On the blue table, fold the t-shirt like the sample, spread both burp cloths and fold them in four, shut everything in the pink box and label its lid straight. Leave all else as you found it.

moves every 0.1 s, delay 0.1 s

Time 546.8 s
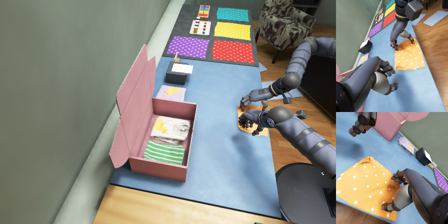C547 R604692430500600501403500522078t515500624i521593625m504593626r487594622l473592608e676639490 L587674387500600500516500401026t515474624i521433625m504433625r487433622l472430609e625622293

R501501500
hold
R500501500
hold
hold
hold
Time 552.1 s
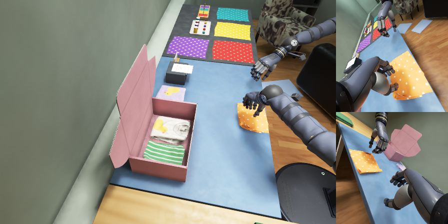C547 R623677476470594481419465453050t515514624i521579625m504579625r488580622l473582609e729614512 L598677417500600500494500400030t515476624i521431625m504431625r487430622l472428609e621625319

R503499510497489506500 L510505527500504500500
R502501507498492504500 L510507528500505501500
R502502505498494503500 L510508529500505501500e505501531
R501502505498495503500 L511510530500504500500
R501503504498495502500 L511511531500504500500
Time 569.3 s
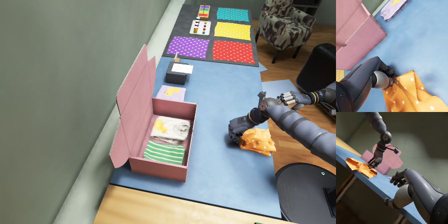C547 R636688424426567492434425492049t515515624i521579625m504579625r488579622l473581609e756672473 L578692392520598495595479476000t513459625i523448626m502452625r487453622l472451609e620618315

R497509467499506502500e503520449 L505502498
R496509468499505501500 L506502498
R495510468500505501500 L506502498
R494510467500505502500 L506502498
R494510467500505502500e486510475 L506502499
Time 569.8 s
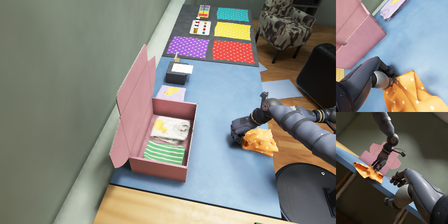C547 R634693406422563500437422500049t515515624i521579625m504579625r488579622l473581609e758683445 L580692391520598495595480476000t513459625i523448626m502452625r487453622l472451609e620618313

R496507477e485508491 L505502499
R498503492500501500500e492504499
hold
R500500500
hold
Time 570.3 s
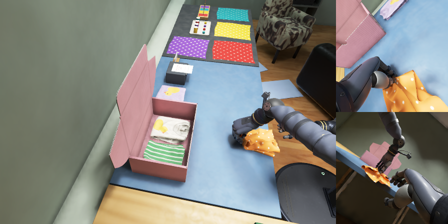C547 R633695397421561504439421504049t515515624i521579625m504579625r488579622l473581609e753686438 L581692391520598495595480476000t513459625i523448626m502452625r487453622l472451609e620618313

R496500501
R490499503e489503505
R487499503e484504508
R487499503e484504508
R487499503e486504505
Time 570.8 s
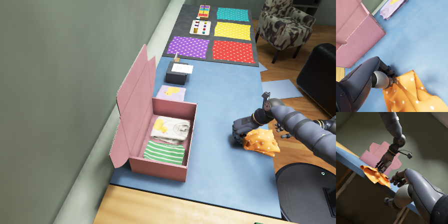C547 R629695398421561504439421503049t515515624i521579625m504579625r488579622l473581609e749687440 L581692391520598495595479476000t513459625i523448626m502452625r487453622l472451609e620618313

R487499503
R486499504
R486499504
R486498503
R485498503
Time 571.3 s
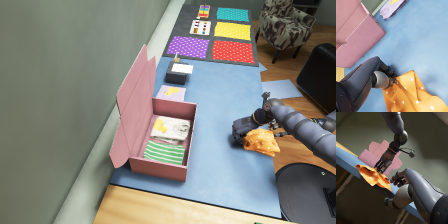C547 R622695399421562504439421503049t515515624i521579625m504579625r488579622l473581609e742689441 L581692391520598495595479476000t513459625i523448626m502452625r487453622l472451609e620618313

R486498503
R490497502
R494493501
R498488500
R498486500
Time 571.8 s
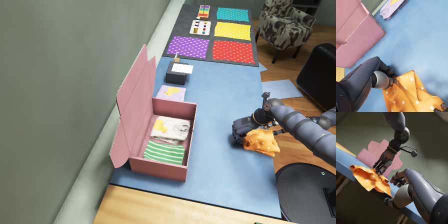C547 R616693401421562504439421503049t515515624i521579625m504579625r488579622l473581609e737690441 L581692391520598495595479476000t513459625i523448626m502452625r487453622l472451609e620618313

R496487501
R496492501
R498497500
hold
hold
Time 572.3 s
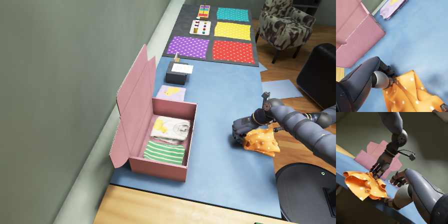C547 R614687401421562504438421503049t515515624i521579625m504579625r488579622l473581609e734690441 L581692391520598495595479476000t513459625i523448626m502452625r487453622l472451609e620618313

R501501500t500502500i500499500m500499500r500498500l500499500
R501502501t500505500i500495500m500495500r500495500l500495500
R501503501
R502503500t500504500i500496500m500496500r500495500l500495500
Rt500504500i500496500m500496500r500495500l500495500
R502502500t500504500i500496500m500496500r500495500l500495500
